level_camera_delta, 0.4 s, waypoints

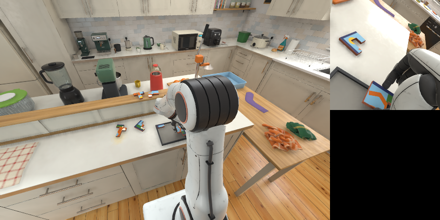R 110 674 569, 0 100 2, 96 0 28, 30, tips 21 31 177, 21 101 178, 9 64 89, -14 61 79, -31 59 72. Base. Head -17 41. Camera 742, 0 66 75, 100 0 0

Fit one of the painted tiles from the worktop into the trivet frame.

R497515501501499494484t503524494i503475494m500500500r500500500l501500500 B500500500 E499500
